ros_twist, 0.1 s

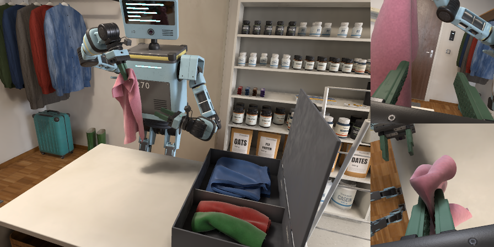R 483 77 1273, 1 39 -92, 100 0 1, 8. L 398 204 1100, -1 -96 27, -100 1 0, 63. Base. Camera 1450 672 1467, -89 -28 -35, -32 95 4

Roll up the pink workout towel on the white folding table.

right_twist: {linear: {x: -0.023, y: -0.109, z: 0.054}, angular: {x: -0.22, y: -0.01, z: 0.06}}
right_gripper: {position: 0.004}
left_twist: {linear: {x: 0.028, y: 0.001, z: -0.076}, angular: {x: -0.29, y: 0.00, z: 0.04}}
left_gripper: {position: 0.069}
cmd_vel: {linear: {x: 0.000, y: 0.000}, angular: {z: 0.00}}
